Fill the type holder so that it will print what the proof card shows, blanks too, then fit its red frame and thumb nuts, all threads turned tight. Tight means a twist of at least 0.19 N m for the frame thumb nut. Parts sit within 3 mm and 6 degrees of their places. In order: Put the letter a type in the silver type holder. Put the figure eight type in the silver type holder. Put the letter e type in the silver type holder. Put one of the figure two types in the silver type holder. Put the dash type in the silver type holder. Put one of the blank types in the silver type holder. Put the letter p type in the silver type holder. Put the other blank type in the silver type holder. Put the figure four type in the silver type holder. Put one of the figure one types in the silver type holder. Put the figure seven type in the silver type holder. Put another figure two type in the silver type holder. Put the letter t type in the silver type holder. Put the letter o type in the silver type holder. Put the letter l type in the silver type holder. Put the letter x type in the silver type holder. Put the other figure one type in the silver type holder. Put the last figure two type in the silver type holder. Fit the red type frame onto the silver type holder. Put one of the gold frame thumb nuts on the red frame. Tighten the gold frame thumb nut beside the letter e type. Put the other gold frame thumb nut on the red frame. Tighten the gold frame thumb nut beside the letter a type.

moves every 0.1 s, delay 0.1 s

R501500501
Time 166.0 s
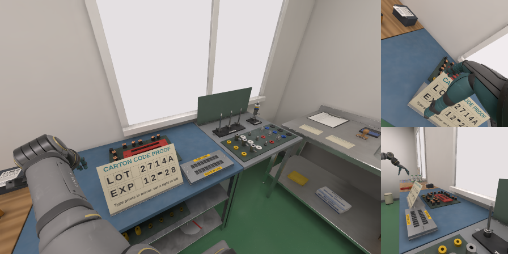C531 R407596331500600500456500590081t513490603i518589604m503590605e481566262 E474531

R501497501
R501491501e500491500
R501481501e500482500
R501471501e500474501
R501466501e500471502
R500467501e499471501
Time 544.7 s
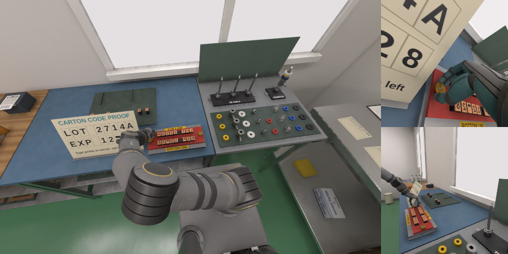C557 R446664339500600500523500597024t511520604i518556605m504556605e482570263 E491557

R500501500500460500500i500503500m500503500
R500503499500465500500t501499500
R501504500500472500500i500502500
R501503500500482500500t501500500
Rt501500500
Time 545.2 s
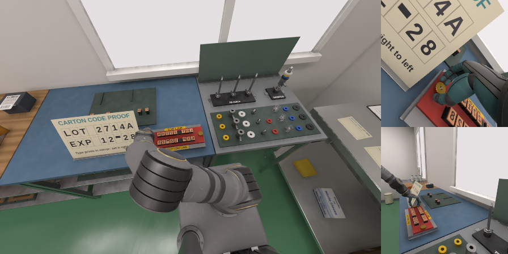C557 R446665339500600500473500596030t512518604i518560605m504560605e487563268 E491557

hold
hold
hold
R501501501500506500500
R501501501500513500500
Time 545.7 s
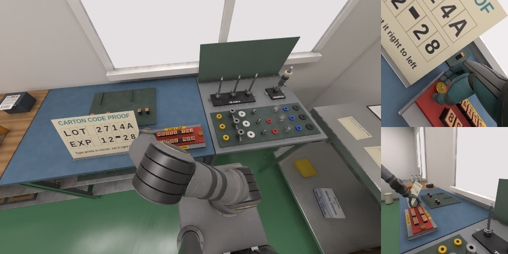C557 R446665339500600500465500594031t512518604i518561605m504561605e488562270 E491557

R501501501500521500500
R501501501500526501500i499501501
R501501501500526500500t501500501
R500501501500523500500
R501501500
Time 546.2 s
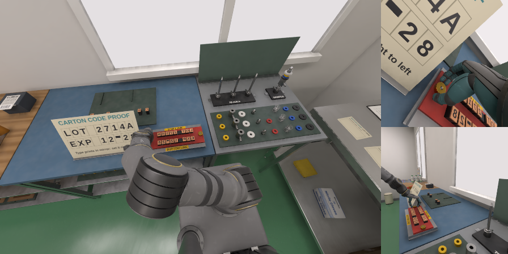C557 R446665339500600500491500600030t512517605i518560605m504561605e485565266 E491557

R501501501500509500500t501500500
hold
hold
hold
R503502500t501502500i501500500m500499501
R504503500t501504500i500496500m500498501
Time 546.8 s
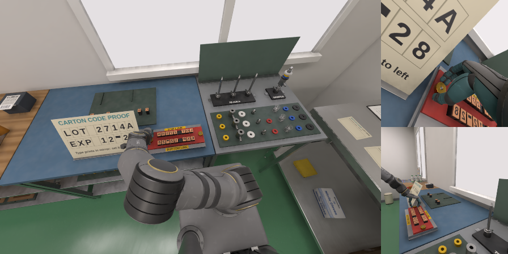C557 R446665339500600500501500600031t512517605i517560606m504561605e483567264 E491557

Rt500506500i500494500m500495500
R504503501t500506500i500493500m500494500
Rt499506500i500493500m500494500
Rt499502499i500497499m500499500
Rt500514496i499490497m500497498
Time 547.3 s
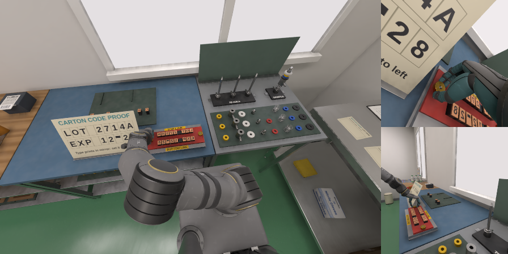C557 R447665339500600500501500600022t514521605i518556606m504554606e484567264 E491557

Rt502525491i499483494m500494497
Rt503531487i499480492m500492496
R501503501500501500500t503532486i499478491m500493497
R501503501500507500500t503533485i499477490m500493497
R501503501500515500500t503532486i499478491
R502503501499521500500t503530487i500479492m501494498
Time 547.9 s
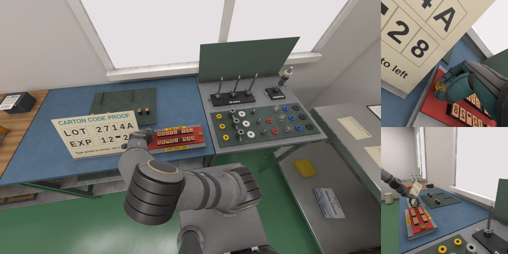C557 R447665339499600500503500600017t513524604i517554605m503552604e483567264 E491557

R502503501499525499500t504527489i501481493
R502503501499526500500t504525490i502483494m501495498
R502503500500525500500t504523492i500484495m500496499
R502503500500519500500t504521493i499486496
Rt506519494i499487496m500497499
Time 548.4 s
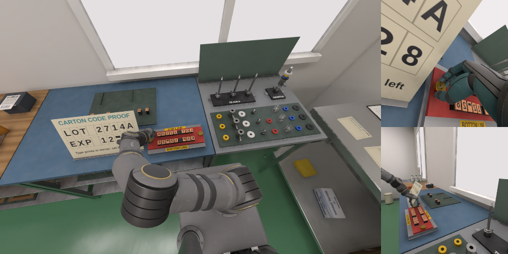C557 R447665339500600500531500595016t510524604i518554605m504552604e480572263 E491557

Rt506518494i499488496
Rt506516495i499489496
Ri499490497m500498499
Ri499489497
Rt506520494i499487496m500497499
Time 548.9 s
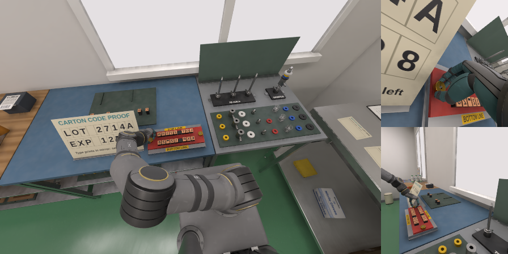C557 R447665339499600501540500592017t511523604i518554605m503552604e479574263 E491557

R501503501499506500500t506522493i499486495m500496498
R501503501499512500500t506522492i499485495
R501503501499517500500
R502503501500519499500t506522493i499486495
R502503501500515499500
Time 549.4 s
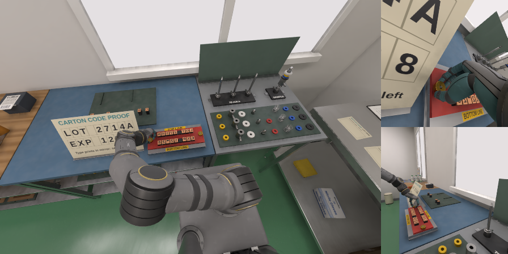C557 R447665339499600500547500588017t511524604i518554605m503552604e478575263 E491557

hold
Rt508521493m501497499
hold
Rt508520493
R501503501i498487495m500497499
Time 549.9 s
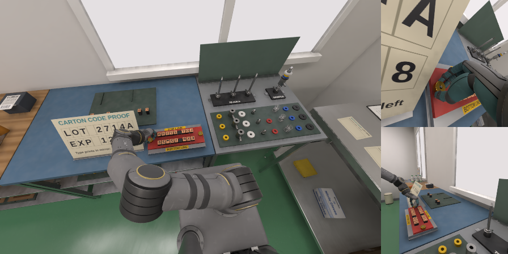C557 R447665339500600500558500581017t511523604i519553605m504552604e477577264 E491557

R501503501500502500500t509520493
R501503501500507500500
R501502501500512500500
R501502501500517500500t510521493
R501502501500519500500
R501502501500515500500
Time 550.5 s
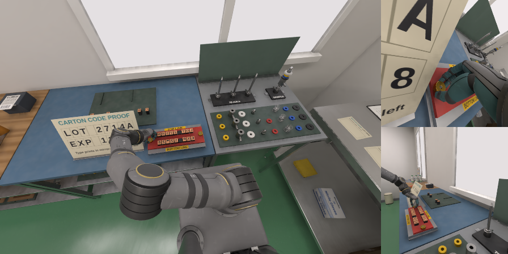C557 R447665339500600500567500575017t510524604i519553605m503552604e476578265 E491557

hold
Rt513522492i498486495m500496498
hold
hold
R502502501500506500500t514523491
R501502500500510500500m500495498
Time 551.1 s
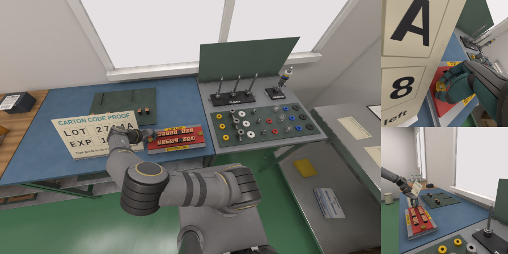C557 R447665339500600500573500568016t509524604i518553605m503552604e475580267 E491557

R501502500500511500500i499485495
Rt515524491
hold
R501502501
Rt514522492m500496499
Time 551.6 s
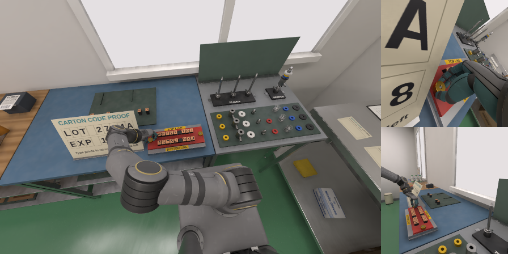C557 R447665339500600500579500561016t509524604i519553605m503552604e474582268 E491557

hold
Rt511516495i498490497m500497499
Rt504505499i499496499m500499499
Rt500499500i500501500m500501500
Ri500502500m500501500
Rt501498500i500503500m500502500
Rt502498500i500503500m500503500
Rt503494500i500507500m500506500
Rt505493501i499508501m501505501
